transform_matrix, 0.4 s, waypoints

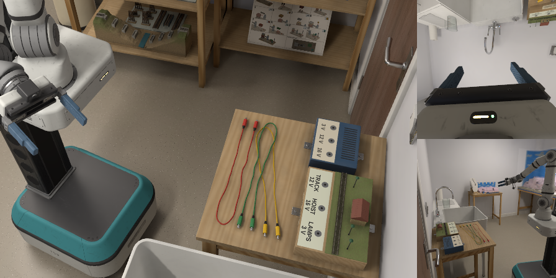R 423 -323 392, 92 -27 -30, 23 96 -15, 110. Base. Camera 982 -748 1175, -28 55 -79, 89 46 0
matrix: -0.325 0.234 0.916 0.423 -0.068 0.961 -0.269 -0.323 -0.943 -0.149 -0.296 0.392; gripper: 0.110
base: 0.000 0.000 0.000

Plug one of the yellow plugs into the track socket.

matrix: -0.328 0.234 0.915 0.427 -0.068 0.961 -0.270 -0.323 -0.942 -0.151 -0.299 0.391
base: 0.062 0.003 0.083
